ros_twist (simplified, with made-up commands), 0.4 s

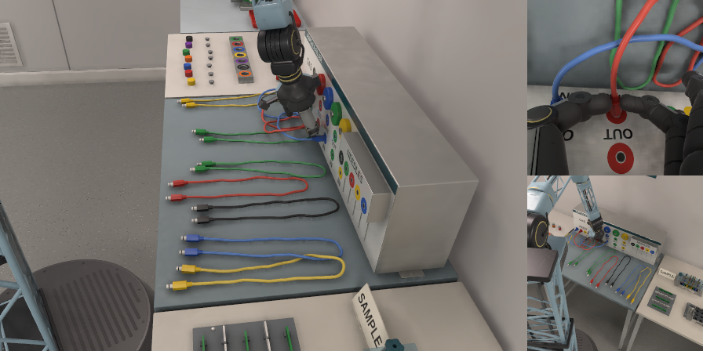R 742 -201 896, 39 -3 -92, 31 95 10, 8, tips 0 -17 157, 30 94 177, 0 15 162, -30 95 176. Camera 34 -1026 1566, 44 65 -62, 84 -55 3

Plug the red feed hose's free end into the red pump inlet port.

twist: {linear: {x: -0.012, y: 0.005, z: -0.002}, angular: {x: 0.00, y: 0.00, z: 0.00}}
gripper: {position: 0.000}
thumb: {thumb_x: 0.000, thumb_y: -0.031, thumb_z: 0.025}
index: {index_x: 0.000, index_y: 0.000, index_z: 0.000}
middle: {middle_x: 0.000, middle_y: 0.049, middle_z: 0.053}
ring: {ring_x: 0.000, ring_y: 0.000, ring_z: 0.000}
